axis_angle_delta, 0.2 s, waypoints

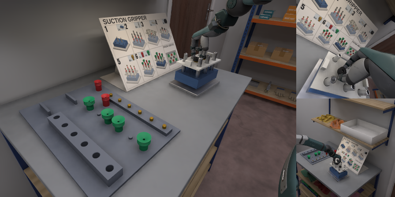R 558 -136 136, 0 0 -100, 96 -29 0, 11, tips 15 28 125, 15 63 125, 6 45 70. Base. Camera 224 507 365, 58 -62 -54, -71 -70 5

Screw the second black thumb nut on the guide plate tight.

position: 0.0 0.1 0.0; gripper: 1.7; thumb: 0.0 -0.4 0.0; index: 0.1 0.5 0.0; middle: 0.0 0.0 -0.1
base: 0.0 0.0 0.0
